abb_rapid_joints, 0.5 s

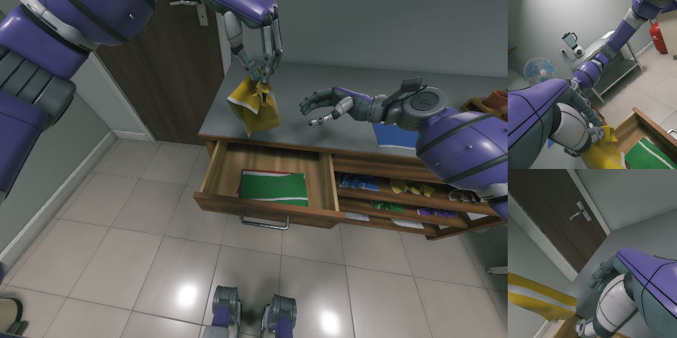R joints 80 48 -50 88 120 -45 14, 569 -83 935, -27 88 -39, 95 30 0, 51, tips 15 14 124, 21 80 125, 4 80 125, -13 81 122. L joints 113 36 -56 88 118 -84 -44, 496 46 1063, -3 -21 -98, 18 96 -21, 0, tips 22 -45 122, 25 -59 127, 5 -55 126, -13 -50 122. Torso joints 358. Base. Head 8 56. Camera 177 10 1225, 55 8 -83, 14 -99 0
T_ROB_R: MoveAbsJ [79.9,47.9,-49.8,88.0,120.5,-44.9,13.9], vmax, fine, tool0;
T_ROB_R: g_MoveTo 50.6;
T_ROB_R: Set_thumb [15.1,14.2,124.4];
T_ROB_R: Set_index [21.2,79.7,125.2];
T_ROB_R: Set_middle [4.0,79.9,125.3];
T_ROB_R: Set_ring [-12.8,80.6,122.0];
T_ROB_L: MoveAbsJ [113.3,35.7,-56.2,88.3,118.1,-84.5,-44.2], vmax, fine, tool0;
T_ROB_L: g_MoveTo 0.0;
T_ROB_L: Set_thumb [22.1,-44.8,121.8];
T_ROB_L: Set_index [24.9,-59.0,126.5];
T_ROB_L: Set_middle [4.7,-55.0,125.7];
T_ROB_L: Set_ring [-12.6,-49.6,121.9];
Set_torso [358.0];
Set_base [0.0,0.0,0.0];
Set_head [8.0,56.0];

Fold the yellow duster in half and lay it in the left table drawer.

T_ROB_R: MoveAbsJ [80.7,49.6,-53.0,94.8,114.2,-36.7,23.6], vmax, fine, tool0;
T_ROB_R: g_MoveTo 58.4;
T_ROB_R: Set_thumb [15.1,10.5,124.4];
T_ROB_R: Set_index [21.2,83.3,125.2];
T_ROB_R: Set_middle [4.0,83.5,125.3];
T_ROB_R: Set_ring [-12.8,84.2,122.0];
T_ROB_L: Set_thumb [19.2,-67.9,109.6];
T_ROB_L: Set_index [19.4,-38.0,117.2];
T_ROB_L: Set_middle [4.7,-46.1,120.6];
T_ROB_L: Set_ring [-12.6,-49.5,121.8];
Set_head [8.0,55.9];
